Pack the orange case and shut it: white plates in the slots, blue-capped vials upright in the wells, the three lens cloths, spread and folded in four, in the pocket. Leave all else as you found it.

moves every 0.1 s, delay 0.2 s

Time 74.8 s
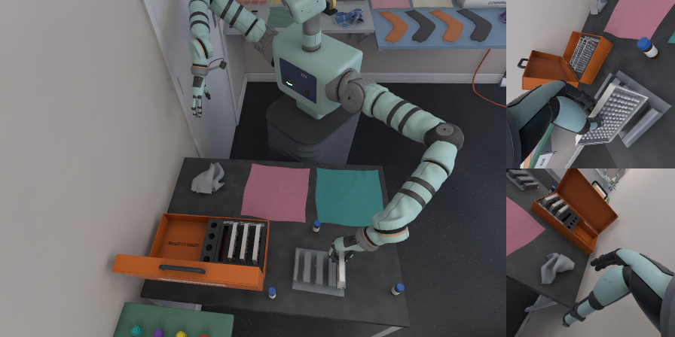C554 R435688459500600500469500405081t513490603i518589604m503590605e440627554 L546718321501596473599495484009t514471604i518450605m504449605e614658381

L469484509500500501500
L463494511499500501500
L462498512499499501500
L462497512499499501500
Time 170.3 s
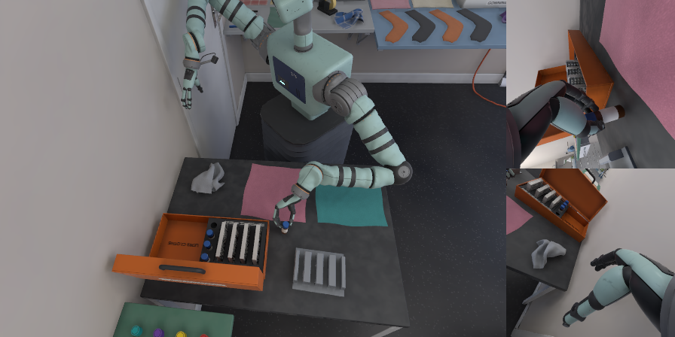C554 R425688471500600500458500409081t513490603i518589604m503590605e441626564 L507742359499572430600507507017t512476604i518448605m504446605e604714392

hold
Lt502492498m499503499
L501498502
L501494506500500499500
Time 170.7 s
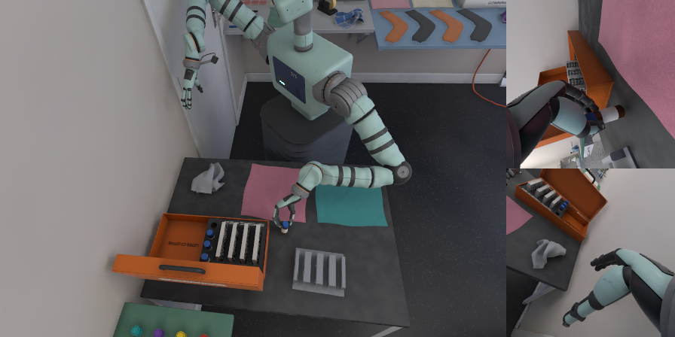C554 R425688471500600500458500409081t513490603i518589604m503590605e441626564 L507742360500571429600507507017t512476604i518448605m504446605e603714392

L500489511501500498500
L498484517502500497500
L495480520503499497500
L488479518503499497500
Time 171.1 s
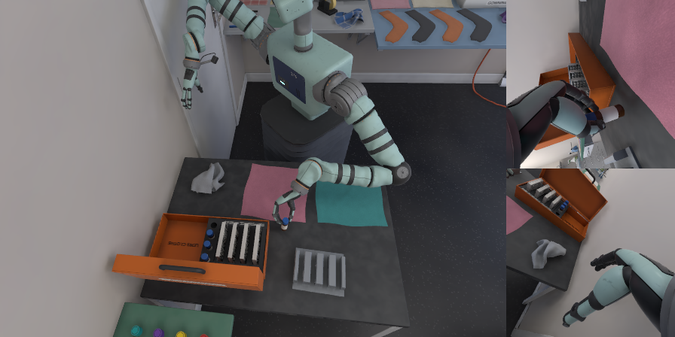C554 R425688471500600500458500409081t513490603i518589604m503590605e441626564 L507738364501572430600505507017t513476604i518448606m503447605e602715391

L481481514
L476483511t499492498i500505498
L474485508
L472487506
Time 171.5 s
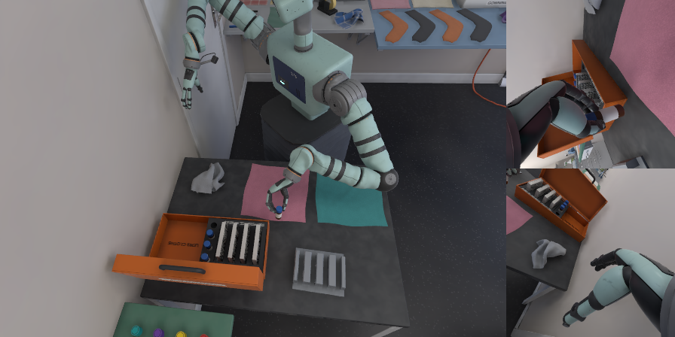C554 R425688471500600500458500409081t513490603i518589604m503590605e441626564 L499730370504573432600502507017t513476604i518448605m503447605e588720387

L471490506
L470494505
L470496504
L470497503
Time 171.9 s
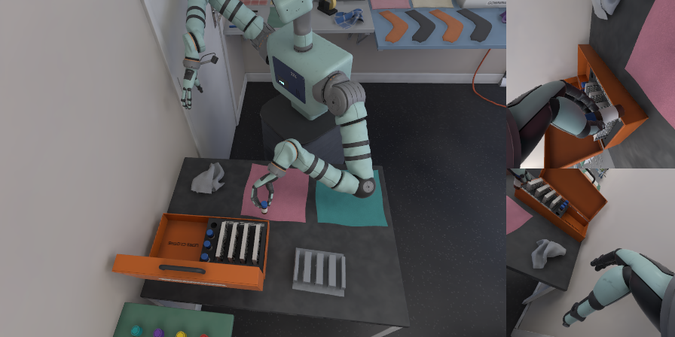C554 R425688471500600500458500409081t513490603i518589604m503590605e441626564 L486727373504573432600501508016t512476604i518448605m503447605e571724385

L470498502
L470498503
L470497503
L470497503
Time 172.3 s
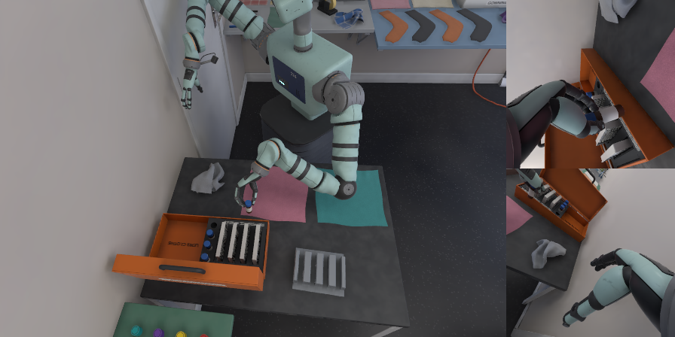C554 R425688471500600500458500409081t513490603i518589604m503590605e441626564 L472726374505573432600501508017t512476604i518448605m503447605e556725386

L470498503
L470498503
L470498502
L471498499
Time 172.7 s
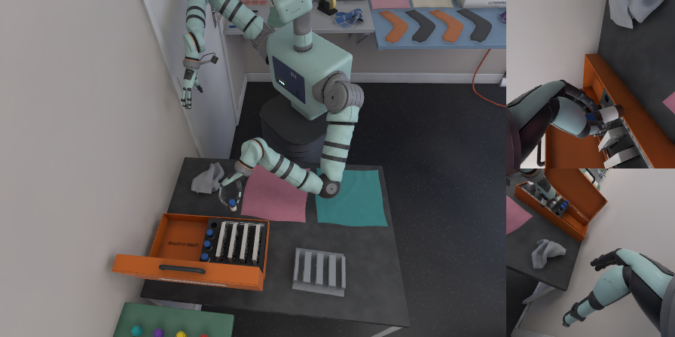C554 R425688471500600500458500409081t513490603i518589604m503590605e441626564 L458726375505573432600501508017t512476604i518448605m503447605e543724388

L472498495e479487497
L479498486
L487497476
L492498474
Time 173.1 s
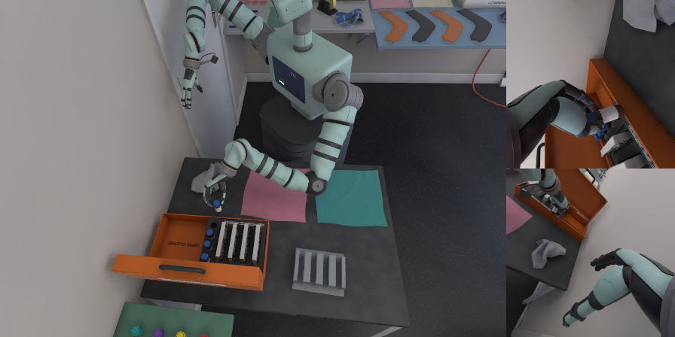C554 R425688471500600500458500409081t513490603i518589604m503590605e441626564 L446726372505573432600501508017t512476604i518448605m503447605e533719387

L496499477
L499502485
L501506494
L502504498
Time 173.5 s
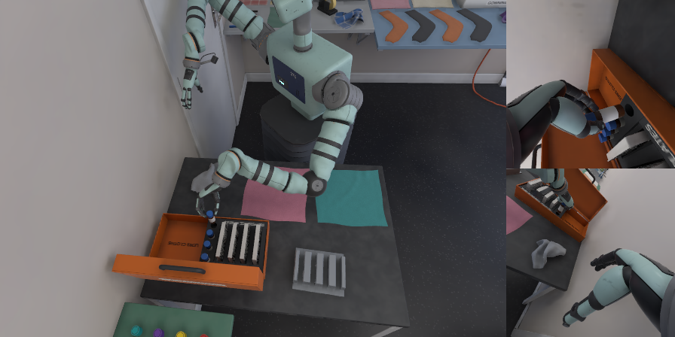C554 R425688471500600500458500409081t513490603i518589604m503590605e441626564 L443726363504574432600501508017t512476604i518448605m503447605e533715384

hold
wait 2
L501499501
L501500501499500500500
L501500502498500499500
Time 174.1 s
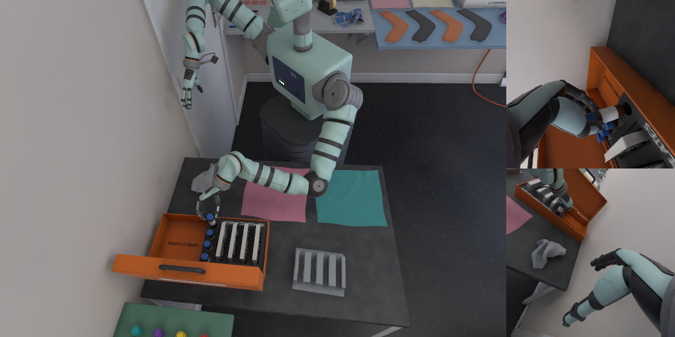C554 R425688471500600500458500409081t513490603i518589604m503590605e441626564 L443728362504573432600502508017t512476604i518448605m503447605e534715384

L501501502
L501501502499500499500
L501502502498500498500
L501502501
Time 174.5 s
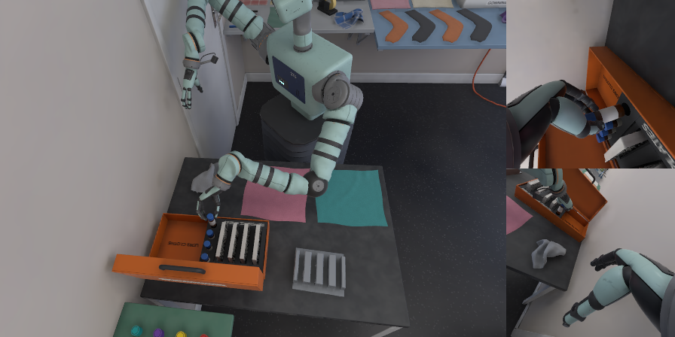C554 R425688471500600500458500409081t513490603i518589604m503590605e441626564 L443729363505572431600501508017t512476604i518448605m503447605e534716384

L501501501
L501501501
L501502500
hold
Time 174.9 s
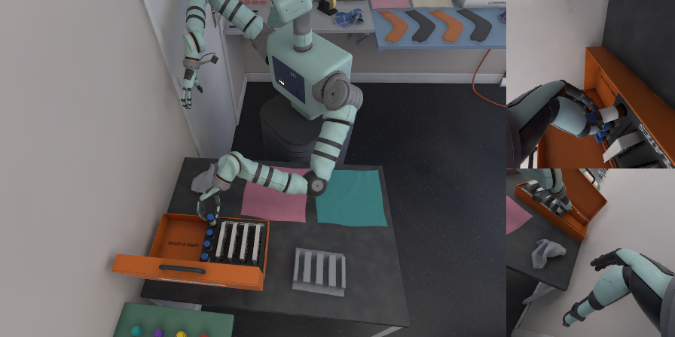C554 R425688471500600500458500409081t513490603i518589604m503590605e441626564 L443730363506571430600499508017t512476604i518448605m503447605e533716385

L501500500
hold
L501499501
hold
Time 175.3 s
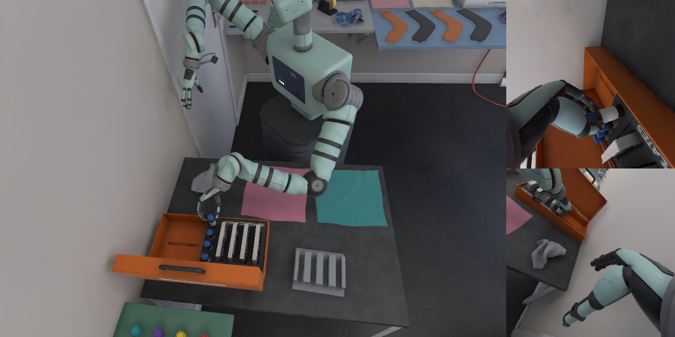C554 R425688471500600500458500409081t513490603i518589604m503590605e441626564 L443731363506571430600499508017t512476604i518448605m503447605e534716385

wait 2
L501499500
L501500500
L501501501
L501502501
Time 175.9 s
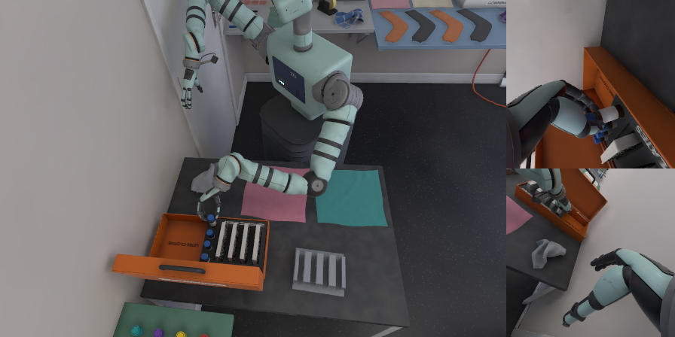C554 R425688471500600500458500409081t513490603i518589604m503590605e441626564 L443732363506571430600499508017t512476604i518448605m503447605e534717385

L501503500
L501504500
L501503500
L501503501
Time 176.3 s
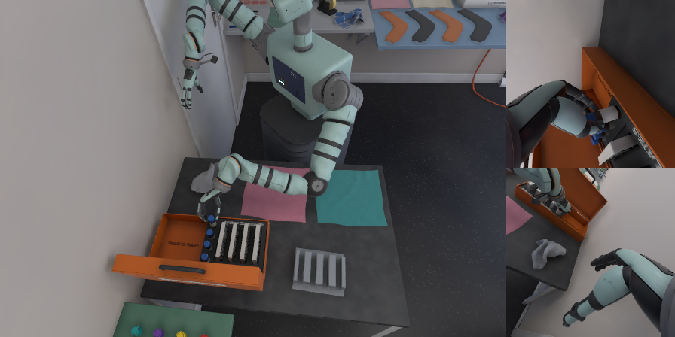C554 R425688471500600500458500409081t513490603i518589604m503590605e441626564 L443734363506571430600499508017t512476604i518448605m503447605e534717385

L501503501
L501503500
L502503500
L502503500
